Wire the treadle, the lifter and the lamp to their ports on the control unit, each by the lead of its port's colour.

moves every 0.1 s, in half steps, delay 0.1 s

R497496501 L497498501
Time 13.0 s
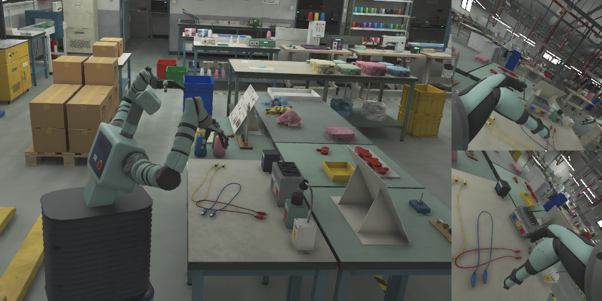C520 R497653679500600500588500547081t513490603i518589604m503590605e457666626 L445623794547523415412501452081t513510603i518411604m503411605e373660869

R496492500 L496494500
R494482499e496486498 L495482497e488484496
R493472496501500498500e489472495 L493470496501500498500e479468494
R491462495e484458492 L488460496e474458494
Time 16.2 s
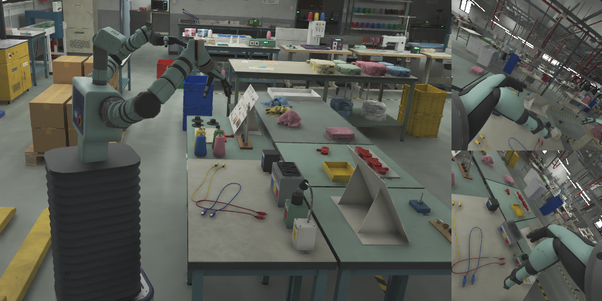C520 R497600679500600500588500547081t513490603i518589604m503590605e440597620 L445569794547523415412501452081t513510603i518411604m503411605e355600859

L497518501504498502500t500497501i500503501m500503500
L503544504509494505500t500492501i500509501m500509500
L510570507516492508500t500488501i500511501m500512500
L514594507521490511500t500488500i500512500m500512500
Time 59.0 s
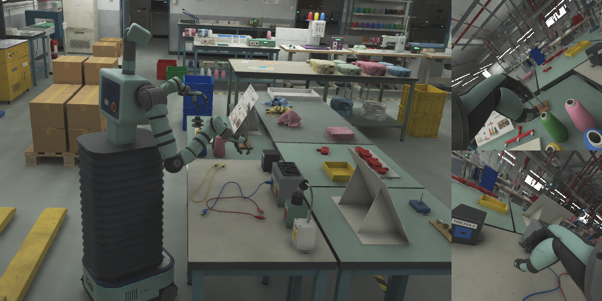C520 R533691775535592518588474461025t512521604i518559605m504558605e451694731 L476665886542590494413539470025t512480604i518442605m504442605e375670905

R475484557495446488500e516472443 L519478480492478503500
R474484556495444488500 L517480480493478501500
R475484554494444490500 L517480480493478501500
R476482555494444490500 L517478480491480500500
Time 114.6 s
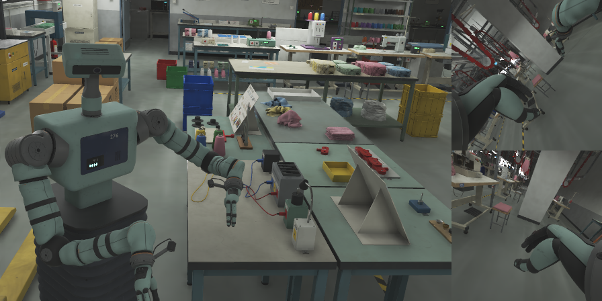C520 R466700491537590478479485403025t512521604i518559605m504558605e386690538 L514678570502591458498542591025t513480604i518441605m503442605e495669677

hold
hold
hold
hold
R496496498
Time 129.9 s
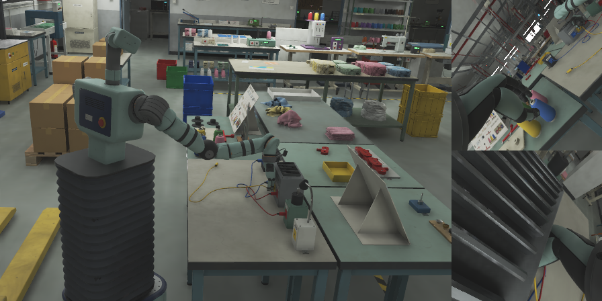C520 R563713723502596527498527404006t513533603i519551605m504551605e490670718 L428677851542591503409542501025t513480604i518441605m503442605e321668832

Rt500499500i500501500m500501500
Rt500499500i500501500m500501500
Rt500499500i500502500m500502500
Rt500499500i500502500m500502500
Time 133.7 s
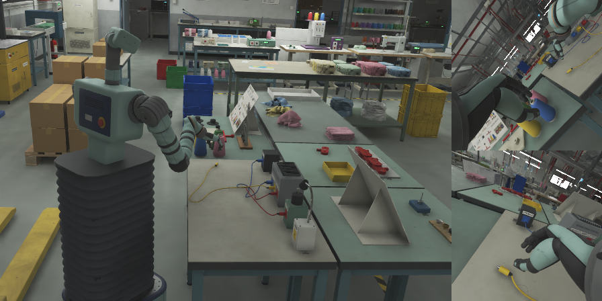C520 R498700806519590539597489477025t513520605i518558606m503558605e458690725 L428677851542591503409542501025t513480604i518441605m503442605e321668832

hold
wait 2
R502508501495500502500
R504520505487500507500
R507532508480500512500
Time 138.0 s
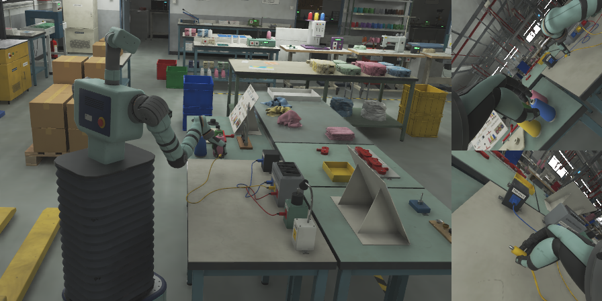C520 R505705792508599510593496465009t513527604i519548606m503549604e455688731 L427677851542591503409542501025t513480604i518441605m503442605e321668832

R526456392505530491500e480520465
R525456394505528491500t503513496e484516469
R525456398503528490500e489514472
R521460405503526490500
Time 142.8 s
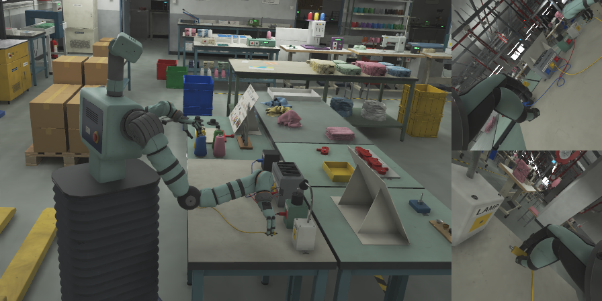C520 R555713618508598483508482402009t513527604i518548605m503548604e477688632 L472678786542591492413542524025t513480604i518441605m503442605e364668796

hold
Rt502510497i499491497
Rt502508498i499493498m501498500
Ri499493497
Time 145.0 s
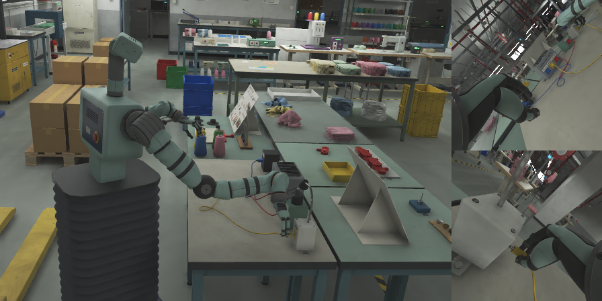C520 R569713620509598483500483402009t513527604i519548605m503548604e490677636 L472677786542591492413542524025t513480604i518441605m503442605e364668796

R498496499
hold
hold
R497498501500502496500
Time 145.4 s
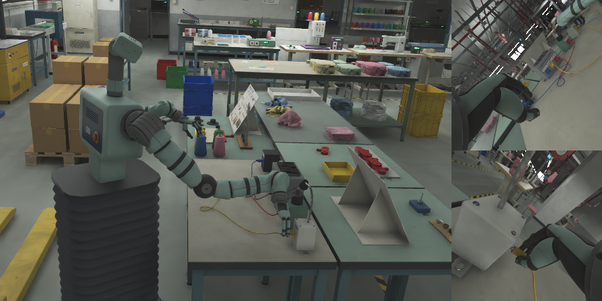C520 R569713620510598483500483401009t513527605i518548606m503548604e491677636 L472677786542591492413542524025t513480604i518441605m503442605e364668796

R497498501502506492500
R500498500501504494500
R503496499
R503496499
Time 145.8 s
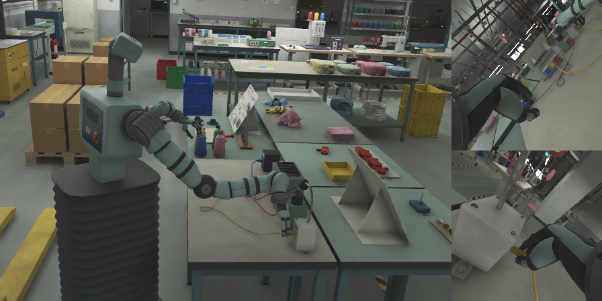C520 R569714620513598483497483401009t513527605i518548606m503548604e490677636 L472677786542591492413542524025t513480604i518441605m503442605e364668796

R503498499
R504496500
R504496500
R502496501
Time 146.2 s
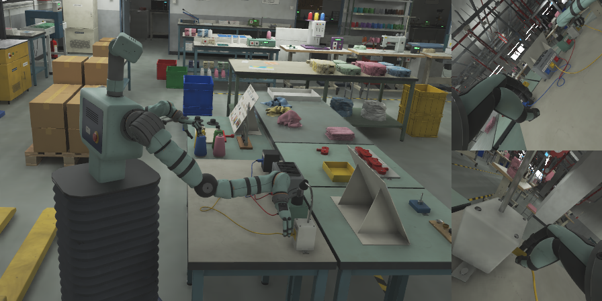C520 R570713620513598483497483401009t513527605i518548606m503548604e491676636 L472677786542591492413542524025t513480604i518441605m503442605e364668796

R502496501t502510497i499492497
R503498499t502511497i499491497
Rt502512496i499490496
Rt502513496m501497499
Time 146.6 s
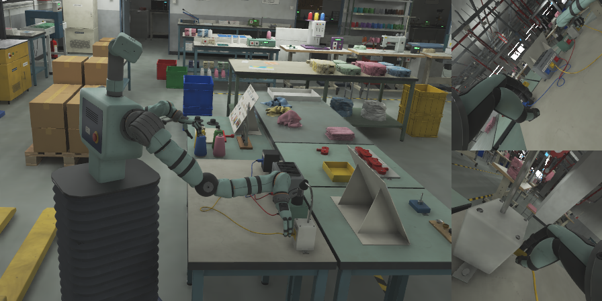C520 R571713620513598483497483401009t513527604i518548606m503549604e492675637 L472677786542591492413542524025t513480604i518441605m503442605e364668796

hold
hold
R502496501t504525489i498482491m500492496
R504496502t507540476i498471483m500486493
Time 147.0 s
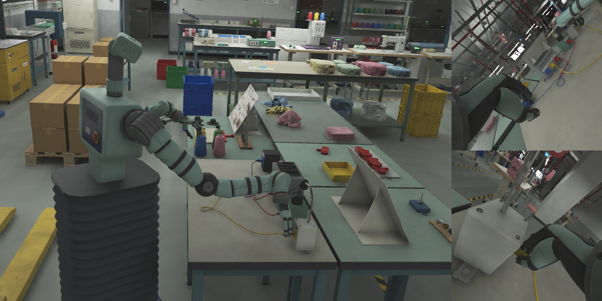C520 R571714620513598483497483401009t512527604i518548606m504549604e492675637 L472677786542591492413542524025t513480604i518441605m503442605e364668796

R505498503501502498500t509546465i497466476m501483490
R505498503501506498500
R508498502501510498500t510547464i497465476m504485493
R512498504501512498500t510546464m503485492
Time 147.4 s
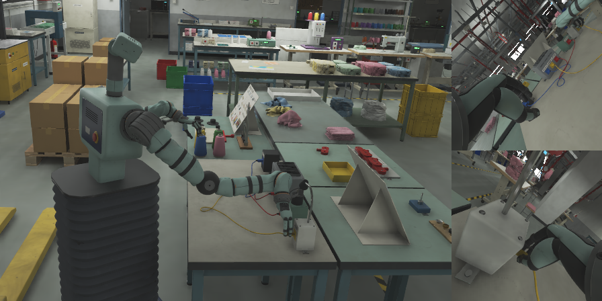C520 R572714620513598483493483402006t511529604i518548605m502548603e493674638 L471677786542591492413542524025t513480604i518441605m503442605e364668796

R513498505499512497500
R513500505499510497500
R510500503502506496500i497464475m502482490
Rt512543466i497463474m503480489
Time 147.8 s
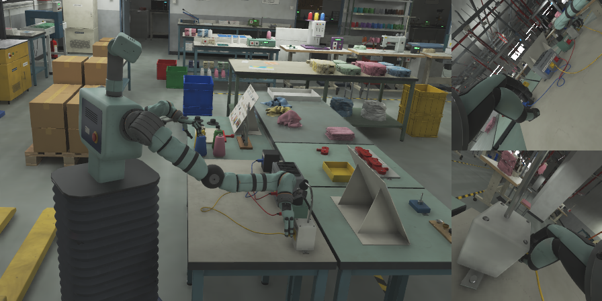C520 R573714621512597481485483403006t509532603i518549606m502551605e498669641 L471677786542591492413542525025t513480604i518441605m503442605e364668796

hold
R508500502500500500500
hold
hold
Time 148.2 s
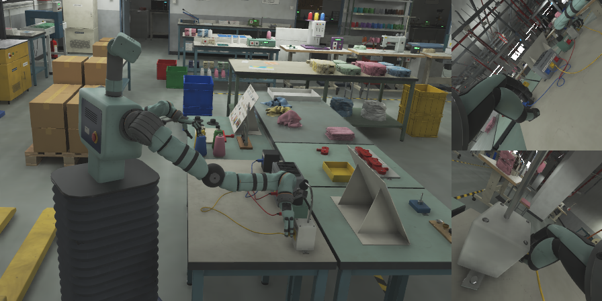C520 R573714621512597481484483403006t509532603i518549606m501551605e498668641 L471677786542591492413542524025t513480604i518441605m503442605e364669796

R510500503
R513502502
R514504503
R516504504
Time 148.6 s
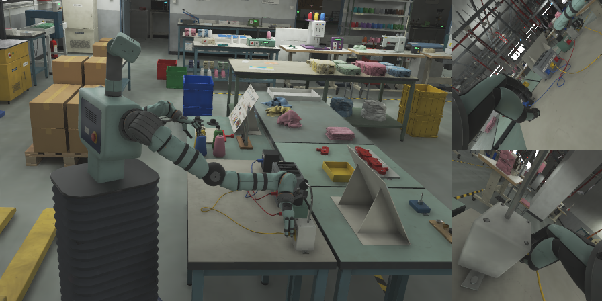C520 R573714621512597481484483403006t509532602i518549606m501551605e499667641 L471677786542590492413543524025t513480604i518441605m503442605e364669796

R518504505
hold
hold
R508502502503490499500
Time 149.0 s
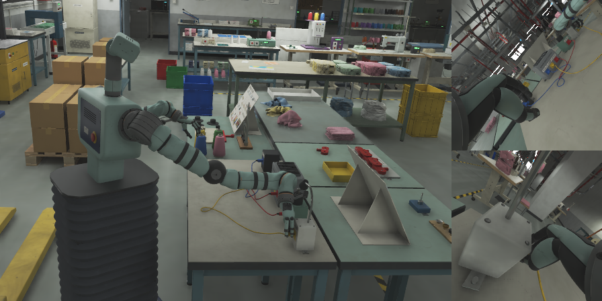C520 R574714621512597481483483403005t508533602i518549606m500551605e500665642 L470677786542590492413543524025t513480604i518441605m503442605e364668796

R497498496502484501500
R496496495500488500500
R496496498500494500500t511543465m503481489
hold
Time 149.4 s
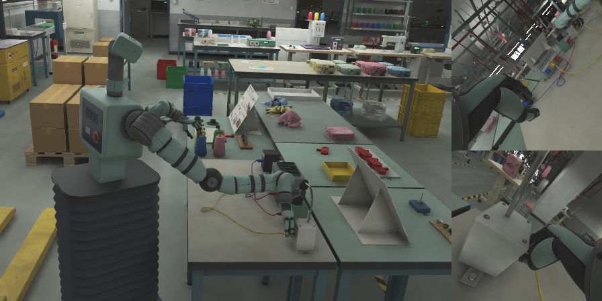C520 R573714621513598482491483402006t510532603i518549606m501550605e496671639 L472678786542591492413542524025t513480604i518441605m503442605e364669796

hold
hold
hold
Rt507537476i497470483m500485493
Rt502514495i499489496m500495498
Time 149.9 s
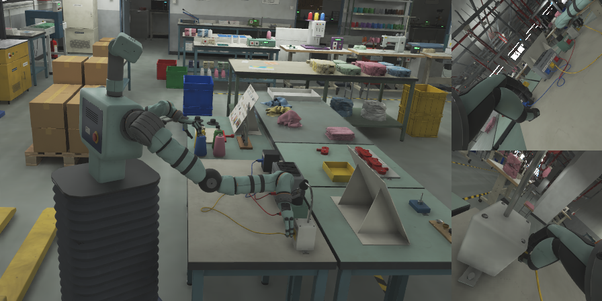C520 R573714620513598482491483402006t511532603i519549606m504551605e495672639 L472677786542591492413542524025t513480604i518441605m503442605e364668796

Rt500499500i500501500m501500500
Ri500501500m501501500
Rt500499500i500502500m501501500
Rt500498499i500501499m500502499
Rt501495500i500506499m500505499
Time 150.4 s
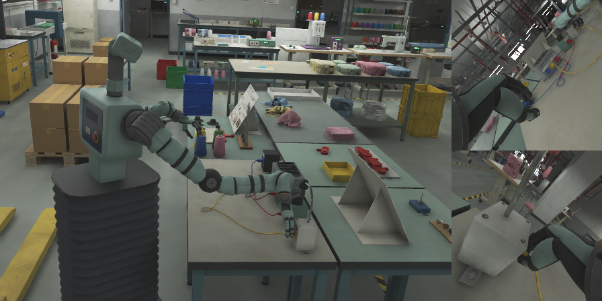C520 R573714621513598482491483402011t510529603i519552607m504553606e495672639 L472677786542591492413542524025t513480604i518441605m503442605e364668796

Rt502488501i499510499m500511499
Rt502487501i499510499m500513499
Rt501491501m500507500
Rm500500501
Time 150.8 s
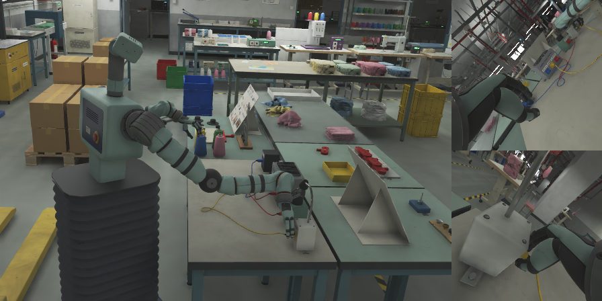C520 R573714621513598482492483402029t512520604i518560605m504563605e495672639 L472677786542591492413542524025t513480604i518441605m503442605e364668796

Rm500497500
R497494501t501500500
R492480503
R484462505e489512499
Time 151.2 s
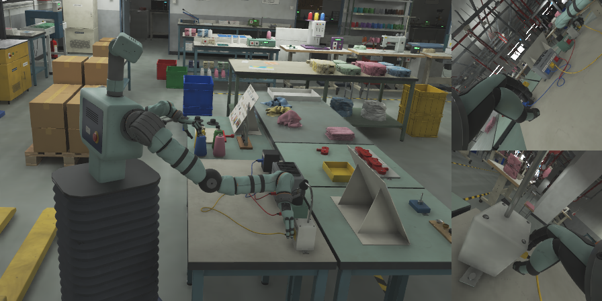C520 R573713621513598482492483402035t512516604i518563605m504563605e495672639 L472677786542591492413542524025t513480604i518441605m503442605e364668796

R461448507500498500500e470532498
R437440504500492500500e449550503
R424436499498478499500e433558491
R421438496496464498500
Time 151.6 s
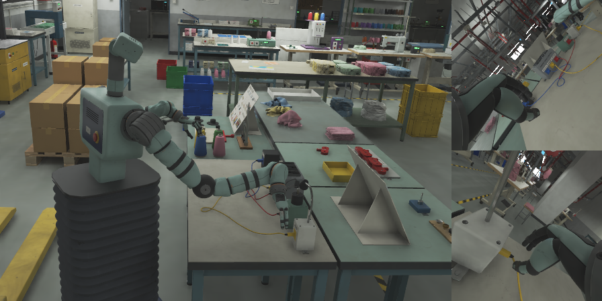C520 R565703622514598483495484401034t513516604i518563605m504563605e488680639 L472677786542591492413542525025t513480604i518441605m503442605e364668796

R428444492497456496500
R437450492497454496500
R445454494496456498500
R453458496496458498500e459512448
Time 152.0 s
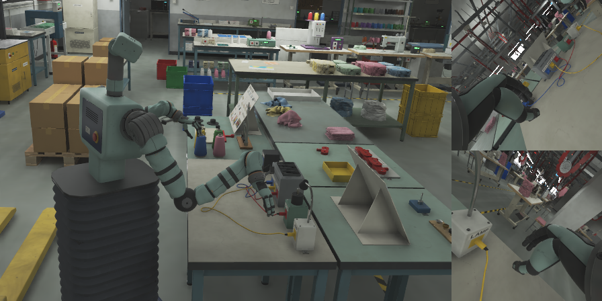C520 R550691621522597487525482405034t513516604i518563605m504563605e472690629 L472677786542591492413542524025t513480604i518441605m503442605e364668796

R463468497498468499500e471506456
R474478498497478501500
R486486497
hold
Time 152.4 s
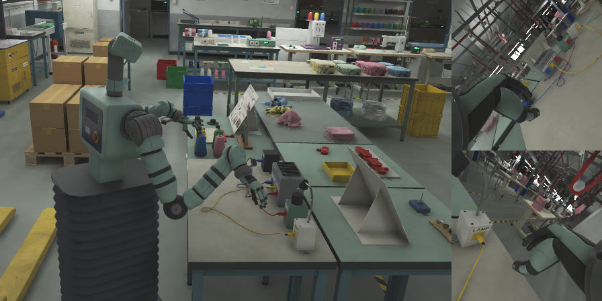C520 R542684620526596491547479414034t513516604i518563605m504563605e465692620 L472677786542591492413542524025t513480604i518441605m503442605e364668796

hold
hold
hold
R498498499
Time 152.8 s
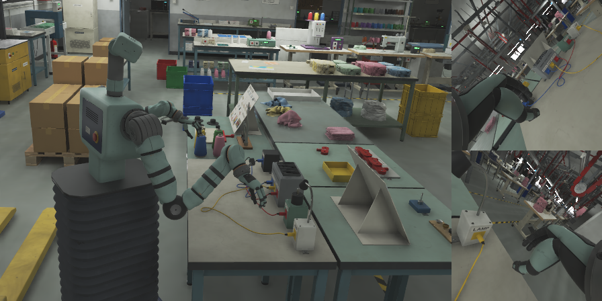C520 R541684620526596491548479415034t513516604i518563605m504563605e465692620 L472677786542591492413542524025t513480604i518441605m503442605e364668796

hold
hold
hold
hold
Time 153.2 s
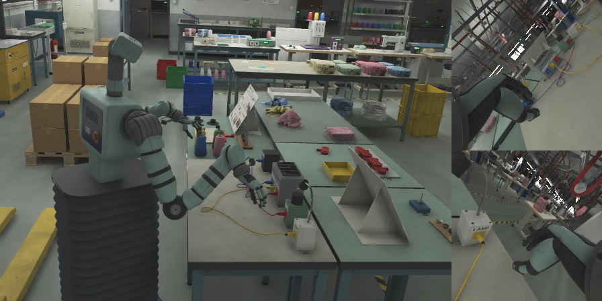C520 R541684620526596491548479415034t513516604i518563605m504563605e465692620 L472677786542591492413542524025t513480604i518441605m503442605e364668796

hold
hold
hold
hold
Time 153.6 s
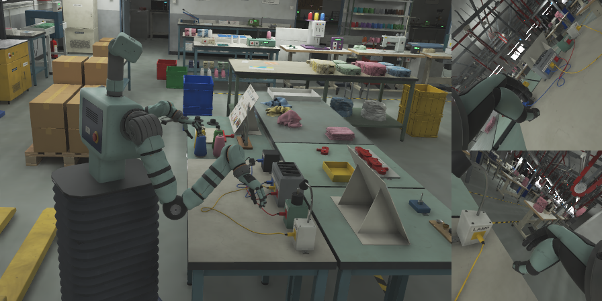C520 R541684620526596491548479415034t513516604i518563605m504563605e465692620 L472677786542591492413542524025t513480604i518441605m503442605e364668796

done
